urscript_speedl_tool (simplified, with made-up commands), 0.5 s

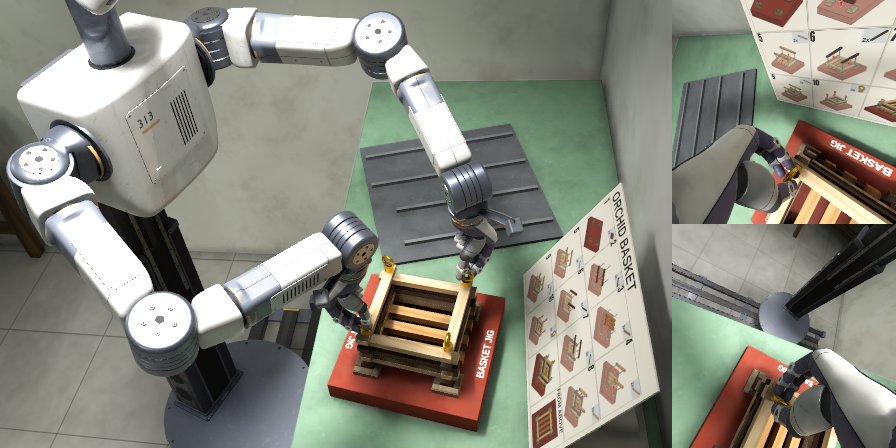R -80 1020 768, 44 88 -17, -77 47 44, 7, tips 15 36 123, 23 58 124, 6 60 124, -10 42 57, -22 41 52. L 118 1021 871, -38 88 -27, -62 -46 -63, 9, tips 16 -35 124, 23 -60 124, 6 -59 124, -10 -42 57, -22 -42 52. Base. Camera 1198, -9 70 71, 99 12 0

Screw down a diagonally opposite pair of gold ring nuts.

right: speedl(in_tool([-0.002, -0.006, -0.015, 0.00, 0.05, 0.10]), a=5)
right: rq_move(228)
right: set_thumb([0.000, -0.016, 0.004])
right: set_index([0.000, 0.007, 0.001])
right: set_middle([0.001, 0.010, 0.003])
right: set_ring([0.001, -0.002, 0.001])
right: set_little([0.000, 0.000, 0.000])
left: speedl(in_tool([-0.002, 0.007, -0.016, 0.00, -0.05, 0.10]), a=5)
left: rq_move(222)
left: set_thumb([0.000, 0.013, 0.003])
left: set_index([0.000, -0.004, 0.001])
left: set_middle([0.000, -0.004, 0.001])
left: set_ring([0.001, 0.000, -0.002])
left: set_little([0.000, -0.001, 0.000])
set_base([0.000, 0.000, 0.000])
